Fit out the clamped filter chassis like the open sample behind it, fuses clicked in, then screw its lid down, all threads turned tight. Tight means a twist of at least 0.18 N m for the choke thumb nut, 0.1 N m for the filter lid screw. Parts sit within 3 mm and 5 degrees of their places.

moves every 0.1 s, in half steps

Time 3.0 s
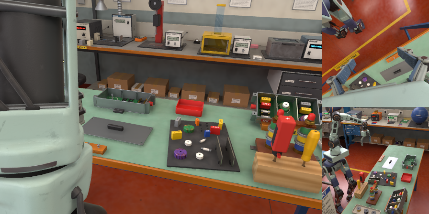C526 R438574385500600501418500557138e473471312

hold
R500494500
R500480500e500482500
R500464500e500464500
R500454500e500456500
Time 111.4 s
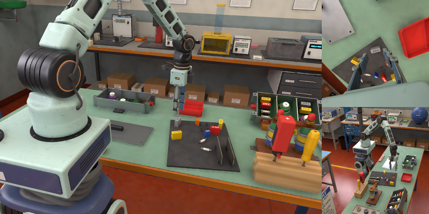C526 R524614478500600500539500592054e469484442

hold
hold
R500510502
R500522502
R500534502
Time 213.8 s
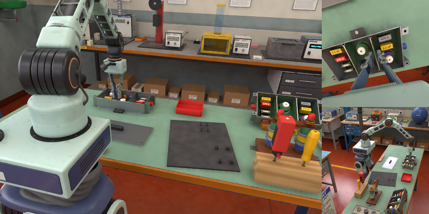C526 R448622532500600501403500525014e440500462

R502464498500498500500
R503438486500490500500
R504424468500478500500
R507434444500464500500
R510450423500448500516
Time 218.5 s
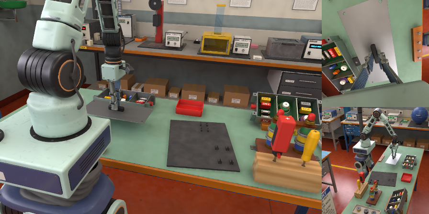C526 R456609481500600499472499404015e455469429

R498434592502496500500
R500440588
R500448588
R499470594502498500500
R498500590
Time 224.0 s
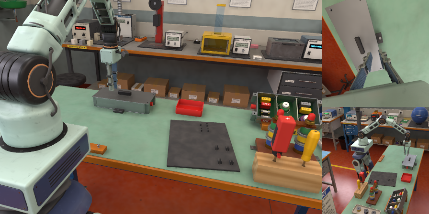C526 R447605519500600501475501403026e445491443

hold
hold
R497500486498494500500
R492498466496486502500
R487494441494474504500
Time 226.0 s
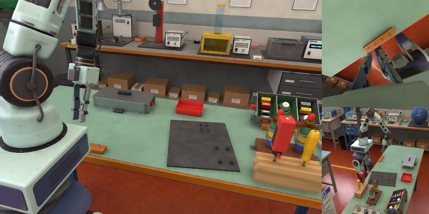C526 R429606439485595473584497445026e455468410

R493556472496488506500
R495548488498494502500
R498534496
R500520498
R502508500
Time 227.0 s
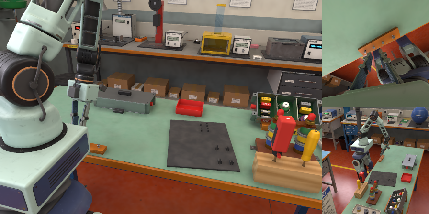C526 R428619436485595472587499451026e459475419

R496530500
R498536500502502500500
R500530500
R500518500
R500510500
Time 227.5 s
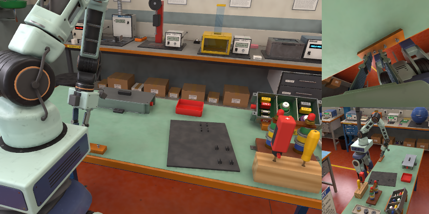C526 R427626435484595472587500450026e460480425

hold
hold
R500498500500498500474
hold
R500500502500500500500
hold
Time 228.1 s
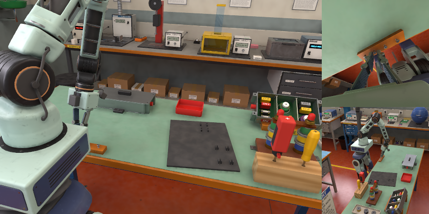C526 R427626436485595472587500451010e460480426

hold
hold
hold
hold
R500486500
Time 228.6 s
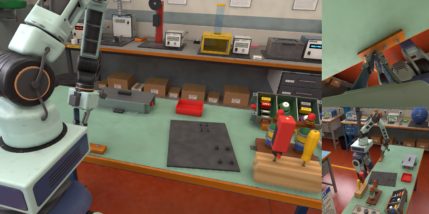C526 R427626436484595472587500450009e460480426

R500466502500502500500
R501442512500510496500
R499428528502520494500
R499434552501534488500
R500450572501550484500
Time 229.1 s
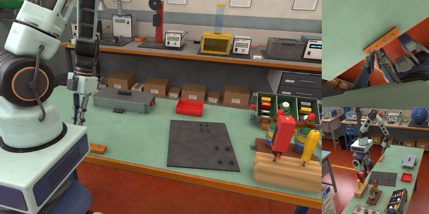C526 R427613440485596475581497441009e455471415

R499468590503562482500
R499480598507568482500
R499486600507570482500
R501488602509572483500
R499488600511572485500
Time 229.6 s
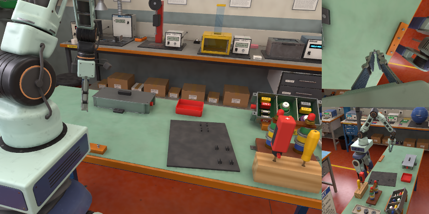C526 R427605468490599488526491404009e446470419

R501486598511572487500
R499486600511572489500
R499488602512572491500
R501488600514572495500
R501486600514574497500
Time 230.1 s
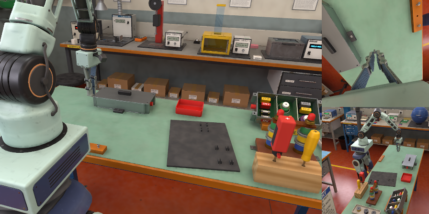C526 R428602492495600502466500406009e437474427

R501486600514574497500
R499486600516572499500
R499488600518572501500
R501486598518570503500
R501486600518572507500
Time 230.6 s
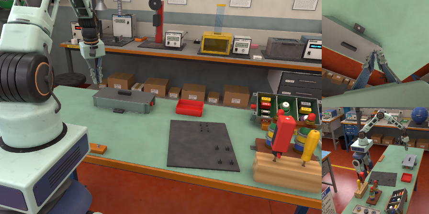C526 R428598520502599517414510450009e427481436

R501490598519570509500
R501502594519566509500
R501520588519562509500
R500542572517550509500
R501558554515538509500
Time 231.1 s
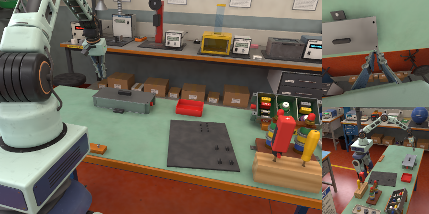C526 R428600546508595530401504513009e419494447

R502562534510524505500
R503554516504512502500
R502536504
R502522500
R500512498
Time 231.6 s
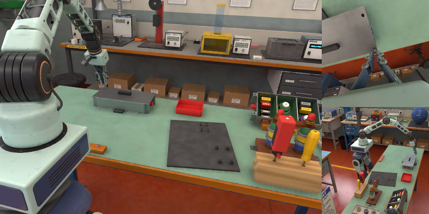C526 R428612551509594533403501525009e417503452

R500504498
hold
hold
R500502498
R500506494
R498506494498500502500
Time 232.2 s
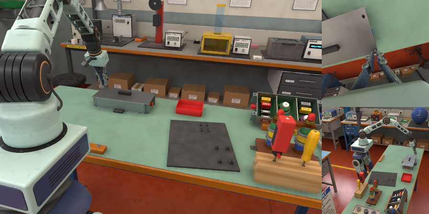C526 R428613551509594533403501525009e417502452

R498504496
R500506500
R500510500
R500514500
R500518500
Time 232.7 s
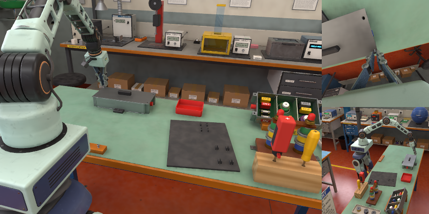C526 R428613550508594532403500525009e418503452

R500520500
hold
hold
R500506500
R500492498
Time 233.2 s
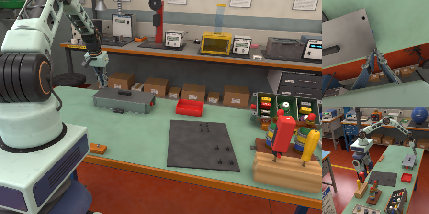C526 R428613550508594532403500525009e418503452

R500490498
R502492498
R502508500
R500516500
R500518500
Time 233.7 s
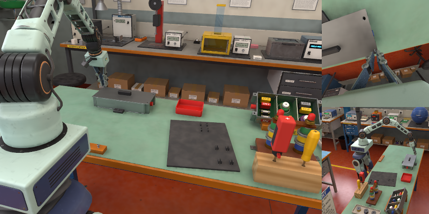C526 R428613550508594532403500525010e418502452

R500518500
R500520500
hold
hold
R500506500
R500492500
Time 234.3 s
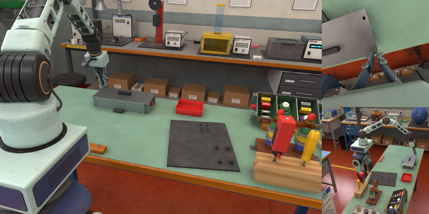C526 R428613550508594532403500525009e418503452

R500490502
hold
R500508500
R500516500
R500518500
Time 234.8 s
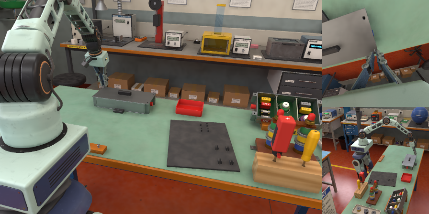C526 R428613550508594532403500525009e418503452

R500518500
hold
hold
R500504500
R498492500
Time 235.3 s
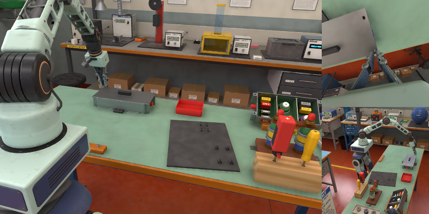C526 R428613550508594532403500525009e418503452

R498490498
R498492498
R500506498
R500516500
R500518500
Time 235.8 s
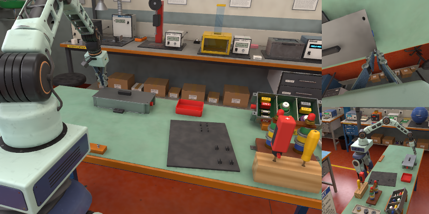C526 R428613550508594532403500525009e418502452

R500518498
hold
hold
R500504500
R500492500
